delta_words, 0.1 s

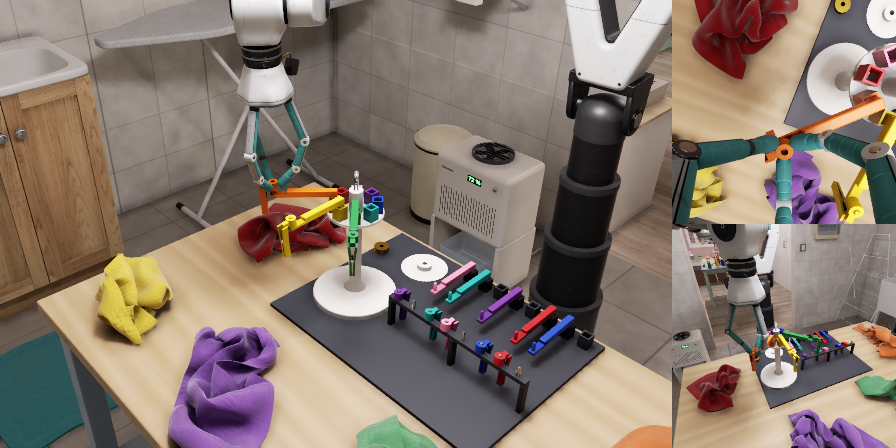R -105 568 1019, 2 100 0, 54 -1 -84, 12, tips 0 -12 198, 11 7 199, -11 6 199. Base. Camera 803, 0 54 84, 100 0 0

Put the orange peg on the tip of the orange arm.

R down 8 tipright 4 close 12t500502499i495498499m505498498 B500500500
